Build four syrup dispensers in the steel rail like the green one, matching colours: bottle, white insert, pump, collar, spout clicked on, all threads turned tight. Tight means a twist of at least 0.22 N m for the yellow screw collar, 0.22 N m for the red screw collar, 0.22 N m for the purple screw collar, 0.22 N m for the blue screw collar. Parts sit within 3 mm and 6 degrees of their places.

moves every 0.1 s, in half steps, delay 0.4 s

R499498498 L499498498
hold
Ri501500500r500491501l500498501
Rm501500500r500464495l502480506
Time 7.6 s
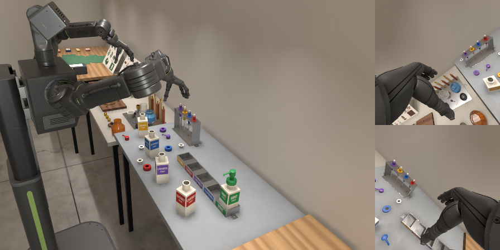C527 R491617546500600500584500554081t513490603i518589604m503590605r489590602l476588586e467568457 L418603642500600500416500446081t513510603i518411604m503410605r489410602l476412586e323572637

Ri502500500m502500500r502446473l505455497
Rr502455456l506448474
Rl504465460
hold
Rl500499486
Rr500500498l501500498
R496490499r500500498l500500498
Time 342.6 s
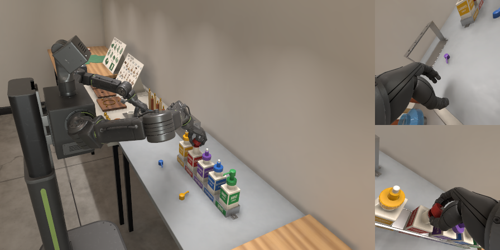C527 R516667530499600501600501501018t513525603i520555604m505557605r492536547l482535542e481602457 L441685629500600500400500505045t512489604i520432605m505432606r492466555l482467550e346630647

R499502496498522500500t500498500i500501500e489478538
R499502494500504500500t500498500i500502500m500502500
R499500496500496500500t500498500i500503500m500503500e491488510
R499500498500490500500t500495500i500507500m500506500r500500501l500500501
R499500498500456500500t500488501i500512501m500508500r500500503l501498502
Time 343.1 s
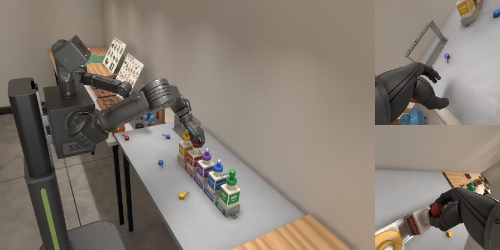C527 R516667530500600500581500441021t513524603i520556604m506558605r492536547l482535542e478588479 L441685629500600500400500505045t512489604i520432605m505432606r492466555l482467550e346630647

R499498498500418500500t500487501i500509501r500497504l500498504e504510425
R499500498500386502500t500492501r500498505l501497504e513544378
R497498497500374500500m500502500r500499502l500499505e517584352
R499500498502370500500r500500502e513614351
R501498496502370499500r500500502e499610366
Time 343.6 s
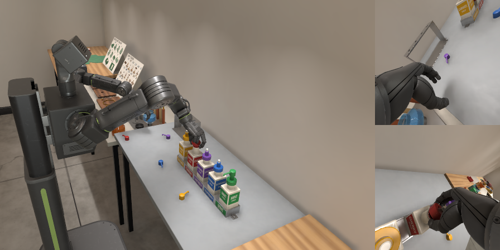C527 R516667530500600500591500460040t513514604i520566605m506566605r492535549l482534544e477587475 L441685629500600500400500505045t512489604i520432605m505432606r492466555l482467550e346630647

R501498494502370499500e489588399
R501498496502370499500r500500502l500500501
R500498498502370500500r500500502
R502496499504370501500
R502496499504370501500
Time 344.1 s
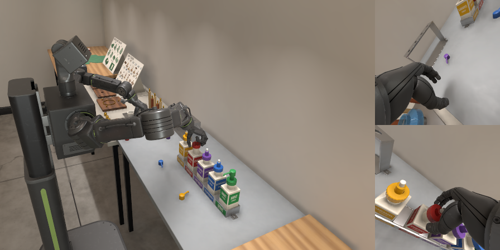C527 R516667530499600499586502551045t513510604i520567605m506568605r492534553l482533549e478606447 L441685628500600500400500505045t512489604i520432605m505432606r492466555l482467550e346630647

R500496500504370501500
R498498501504368501500
R498498501504370501500e537524579
R498498501504388501500
R498498501502412500500
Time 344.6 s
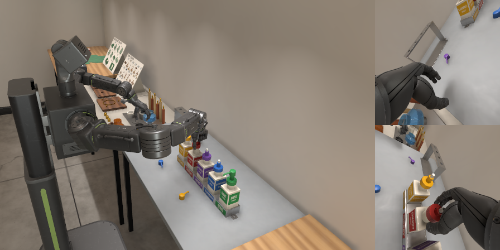C527 R516667530500600498508502600045t513510604i520568605m506568605r492534555l482533550e479615444 L441685629500600500400500505045t512489604i520432605m505432606r492466555l482467550e346630647

R496500501500430500500e517486568
R494500501500438502500e508438580
R499498498500452500500e500418576
R501494496
hold
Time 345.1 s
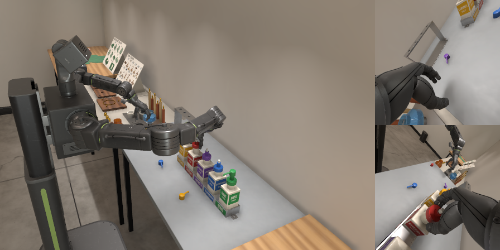C527 R516667530500600500436500576045t513510604i520568605m506568605r492534555l482533550e485619458 L441685629500600500400500505045t512489604i520432605m505432606r492466555l482467550e346630647

hold
hold
R500500498
hold
R502498500t500503500i500497500m500498500e499494512
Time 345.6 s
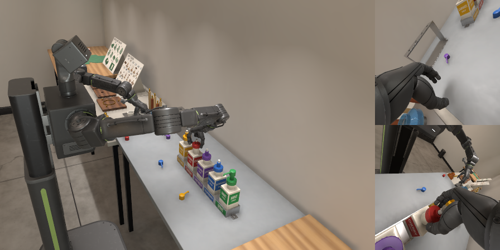C527 R516667530500600500421500561045t513510604i520568605m506568605r492534555l482533550e485608467 L441685629500600500400500505045t512489604i520432605m505432606r492466555l482467550e346630647

Rt500506500i500495500m500495500e500496510
Rt500505500
Rt500505500i500495500m500496500
Rt500499500i500495500m500496500
Ri500499500m500496500
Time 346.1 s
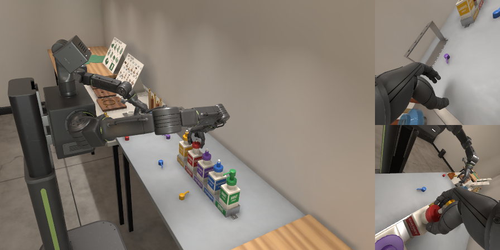C527 R517667530500600500421500561041t513513604i520565605m506566605r492534555l482533550e485607468 L441685629500600500400500505045t512489604i520432605m505432606r492466555l482467550e346630647

R499500498500510500500m500498500
R500502498500546500500t500507500i499498500e496520450
R501502496500588500500t501513499i499494499m499497499r500500498l501501498e487532407
R501500494500618498500t501515497i499492498m499495498e478530386
R501498494500628498500t502514497i499492498m499493498r500500497
R501498496502630499500l500500498e465494414
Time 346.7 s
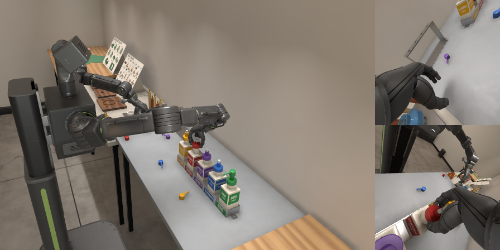C527 R517667530500600500423500564036t513513604i520562605m506561605r492534555l482533550e485608466 L441685629500600500400500505045t512489604i520432605m505432606r492466555l482467550e346630647

R500498498502630499500m500493498r500500498e467494431
R499498498502630499500r500500498l500500498e474488453
R499498498502628499500r500500498l500500498e486496474
R499498498502628499500e497498495
R499498498502630499500r500500498l500501498
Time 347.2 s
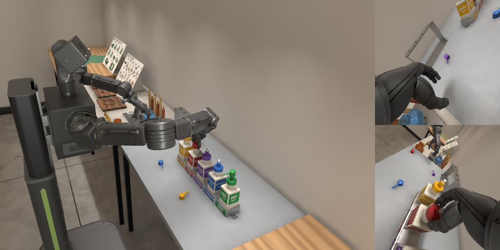C527 R517667529500600498498502600033t512516604i520561605m505562605r492534552l482534547e479610445 L441685629500600500400500505045t512489604i520432605m505432606r492466555l482467550e346630647

R500498498500632498500
R500498498501632496500e525466578
R499498498499632498500r500501499l500501499e523446602
R497498497499628498500t501511498i499494499m500495499e512424622
R497498495499596498500t500504500i500498500m500498500e502430605
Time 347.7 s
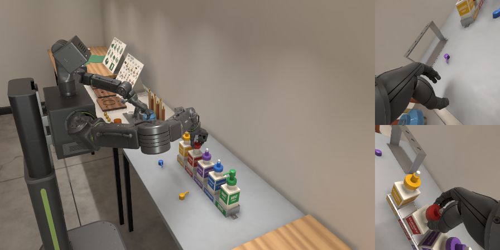C527 R517667529499600499580502560033t512516604i520561605m505561605r492533550l482534545e478608445 L441685629500600500400500505045t512489604i520432605m505432606r492466555l482467550e346630647

R499498496497556497500t500499500i500501500m500501500r500499501l500499501
Rt500499500i500501500m500501500e496474532
R499498494498504500500t501498500i500502500m500502500
R499498496500496500500t501498500i500502500m500502500
R499498498500490500500t500496500i500504500m500504500
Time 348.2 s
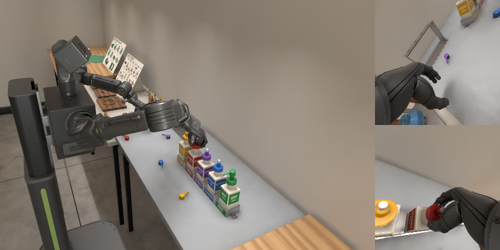C527 R517667529500600501598500478034t512516604i520562605m505562605r492534548l482535543e480596464 L441685629500600500400500505045t512489604i520432605m505432606r492466555l482467550e346630647

R500500498500460500500
R500500500500422500500
R498500500500392502500i500502500r500500503l501499502e494562398
R499498498500380500500m500501500l501498502e491578393
R501498496502378500500l501498503
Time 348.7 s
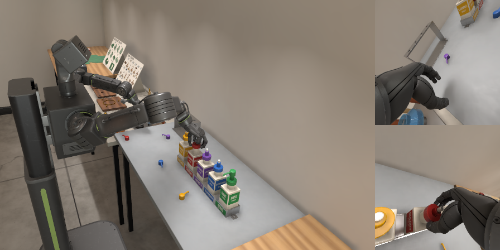C527 R517667529500600500597500477041t513512604i520565605m505565605r492533549l482534544e480595464 L441685629500600500400500505045t512489604i520432605m505432606r492466555l482467550e346630647

R502498499502378499500r500500502
R502498500502378500500
R500498502502376499500r500500502l500500501
R500496502504376501500l500500501
R501496502504378501500
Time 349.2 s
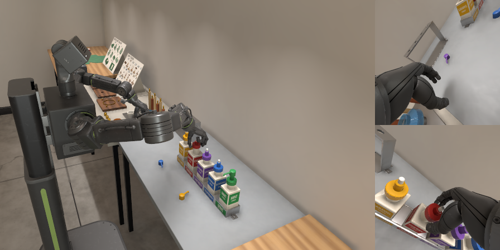C527 R517668529499600499585502553045t512510604i520568605m505568605r492533552l482532547e477607444 L441685628500600500400500505045t512489604i520432605m505432606r492466555l482467550e346630647

R500496502504378501500r500501501l500500501e529536544
R497498503504376501500
R495498503504376501500l500501501e536516583
R493498503502380500500t500503500i499498500m500498500l500501501
R496498501502412500500t500505500i499495500m500495500
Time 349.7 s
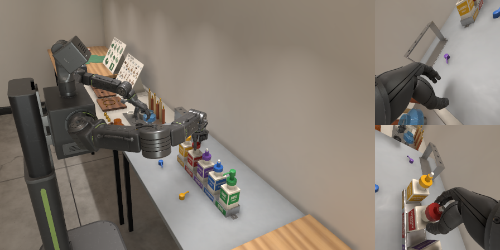C527 R517667529500600498511502599045t512510604i520568605m505568605r492533554l482532549e480616445 L441685629500600500400500505045t512489604i520432605m505432606r492466555l482467550e346630647

R496498499500450500500
Rt500505500i500495500m500495500
R499500498498498500500t500504500i500495500m500495500
R499500498500504500500t500501500i500495500m500500501
R499500498500510500500t501503500i500499500m500499500
